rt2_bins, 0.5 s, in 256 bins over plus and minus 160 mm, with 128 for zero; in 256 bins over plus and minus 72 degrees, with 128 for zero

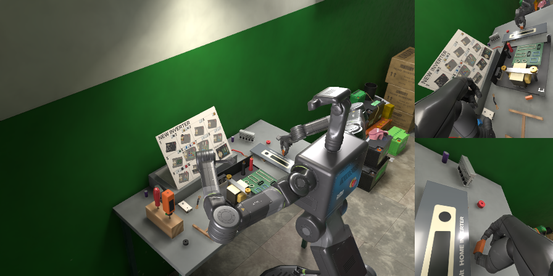R 433 -374 27, 0 0 -100, 86 -51 0, 12, tips 15 28 124, 16 66 125, 7 44 72, -10 40 64, -21 39 57. L 367 299 271, 0 0 -100, -70 71 0, 27, tips 16 -18 107, 16 -76 107, 6 -43 74, -10 -40 66, -21 -39 60. Base. Camera -527 1189 1375, 58 -57 -57, -70 -71 -1

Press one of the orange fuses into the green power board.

0 128 128 128 128 128 128 255 128 128 128 128 127 129 128 128 124 128 128 124 128 128 125 128 128 128 128 128 128 184 128 128 128 128 128 128 128 128 128 128 128 128 128 128 128 128 128 128
